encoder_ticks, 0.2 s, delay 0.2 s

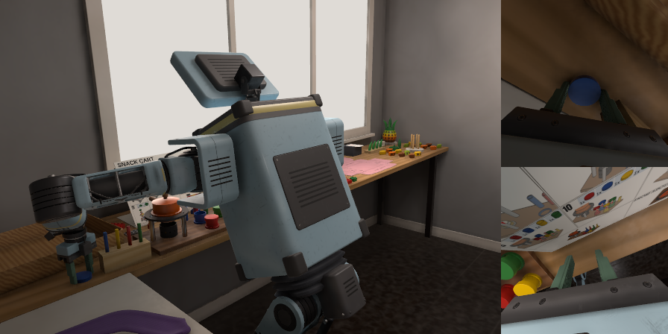R joints 113 67 -98 112 -94 82 -121, 448 -351 102, 0 0 -100, -24 -97 0, 40. L joints 108 77 -107 103 84 -67 52, 420 464 14, 0 -1 -100, 42 -91 1, 56. Torso joints 429. Base. Camera -740 801 584, 71 -66 -22, -69 -72 -4
3336,2810,932,3323,983,2979,672,40,3274,2929,828,3222,3001,1283,2640,56,429,0,0,2048

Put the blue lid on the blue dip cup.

3335,2810,932,3324,983,2978,672,40,3312,2956,868,3254,3021,1208,2616,52,429,0,0,2048
